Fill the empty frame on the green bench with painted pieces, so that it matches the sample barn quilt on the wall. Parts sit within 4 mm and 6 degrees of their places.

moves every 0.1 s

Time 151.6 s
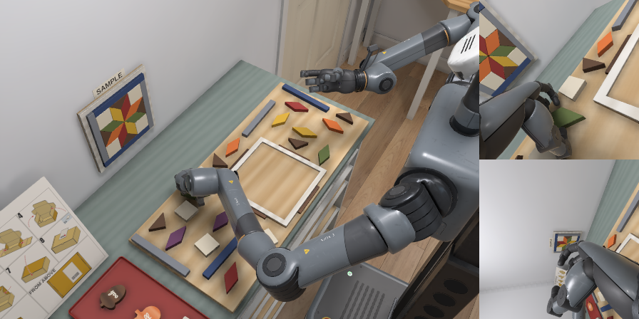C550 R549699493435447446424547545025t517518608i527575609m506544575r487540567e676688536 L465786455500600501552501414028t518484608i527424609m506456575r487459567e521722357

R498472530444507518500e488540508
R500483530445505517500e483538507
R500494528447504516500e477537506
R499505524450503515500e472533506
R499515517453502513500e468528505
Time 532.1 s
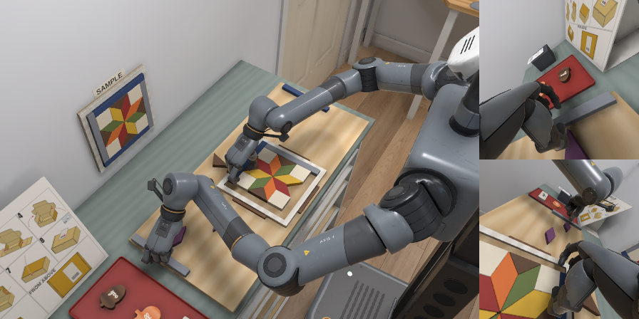C550 R499779469503600498423501436025t517517608i527575609m506544575r487540567e598726522 L445782402500600501544499590015t517475608i526432609m506456575r487459567e522727361

R459501536502508502500e482489490
R460503534501508502500
R466506529501507502500
R474508523502505502500
R483507515502503502500
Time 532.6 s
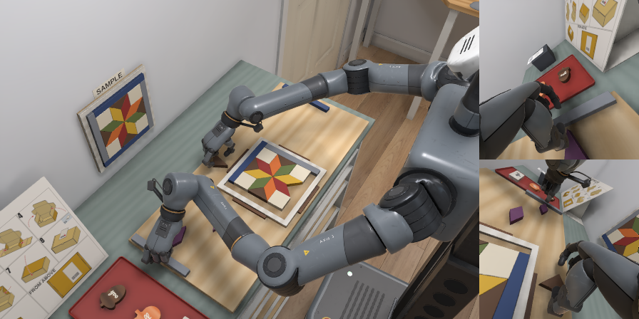C550 R481782484500600500416500445025t517517608i527575609m506544575r487540567e589722515 L445782402500600501544499590015t517475608i526432609m506456575r487459567e522726361

R491505509501502502500
R496503504
hold
hold
hold
hold
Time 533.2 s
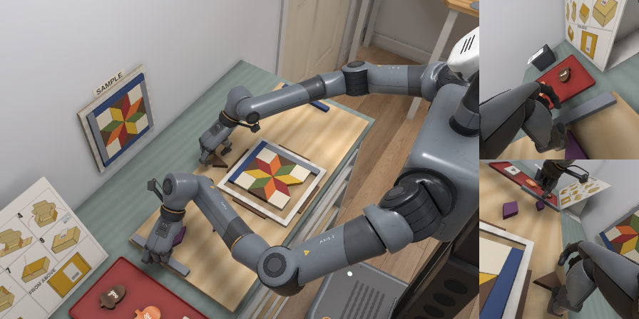C550 R480783486499600501416499446025t517517608i527575609m506544575r487540567e587722513 L445782402500600501544499590015t517475608i526432609m506456575r487459567e522726361

R500504500
R500507500
R500509499
R500508500
R500506500
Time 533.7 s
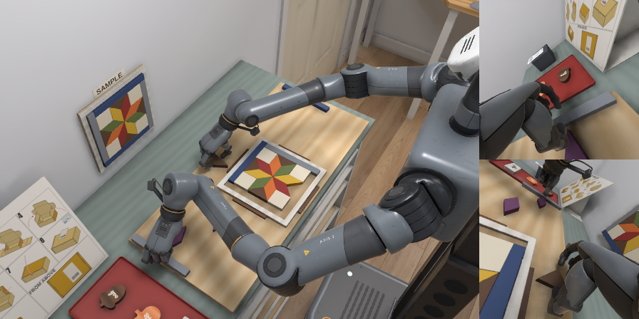C550 R480787486499600501416500446025t517517608i527575609m506544575r487540567e587723512 L445782402500600501544499590015t517475608i526432609m506456575r487459567e522726361

R500503500t501503500i500497500
Rt501505500i500495500
hold
Rt500503500i500495500
Ri500495500
